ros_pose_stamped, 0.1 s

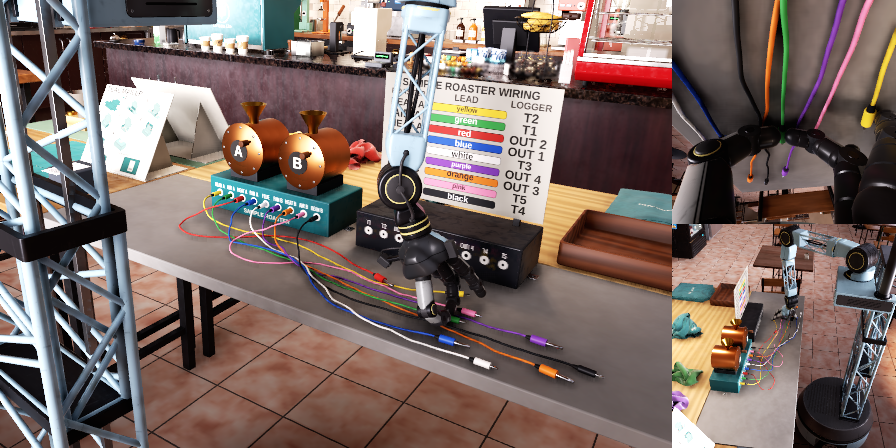R 505 -372 10, 15 -39 -91, 99 14 10, 4, tips 0 -16 159, 30 118 162, 0 11 160, -30 101 174. Base. Camera -430 -819 586, 73 58 -36, 62 -78 3
pose: {position: {x: 0.5046, y: -0.3722, z: 0.0102}, orientation: {x: 0.650, y: 0.730, z: -0.100, w: 0.188}}
gripper: {position: 0.0039}
thumb: {thumb_x: 0.0000, thumb_y: -0.0162, thumb_z: 0.1587}
index: {index_x: 0.0303, index_y: 0.1181, index_z: 0.1623}
middle: {middle_x: 0.0000, middle_y: 0.0110, middle_z: 0.1603}
ring: {ring_x: -0.0303, ring_y: 0.1006, ring_z: 0.1741}
base: {forward: 0.0000, left: 0.0000, turn_left: 0.000}

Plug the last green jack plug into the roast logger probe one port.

pose: {position: {x: 0.5046, y: -0.3723, z: 0.0151}, orientation: {x: 0.649, y: 0.730, z: -0.105, w: 0.186}}
gripper: {position: 0.0000}
thumb: {thumb_x: 0.0000, thumb_y: -0.0012, thumb_z: 0.1487}
index: {index_x: 0.0303, index_y: 0.1101, index_z: 0.1683}
middle: {middle_x: 0.0000, middle_y: -0.0120, middle_z: 0.1453}
ring: {ring_x: -0.0303, ring_y: 0.0991, ring_z: 0.1750}
